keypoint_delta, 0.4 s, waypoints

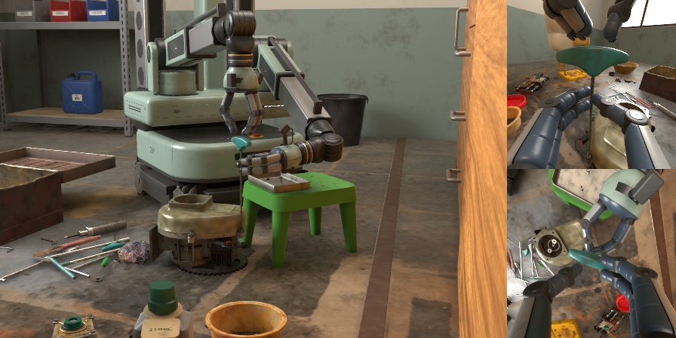R -31 218 1486, 0 100 0, 83 0 -56, 24, tips 0 -21 145, 12 20 146, -12 20 147. L -23 309 1489, -92 11 -39, -39 0 92, 0, tips 0 9 145, 12 -8 147, -12 -8 147. Camera 585, 0 21 98, 100 0 0

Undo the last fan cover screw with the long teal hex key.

R499500500540500515462500485t500500500i500500500m500500500 L500500500502499495498499504t500494497i500506498m500506498
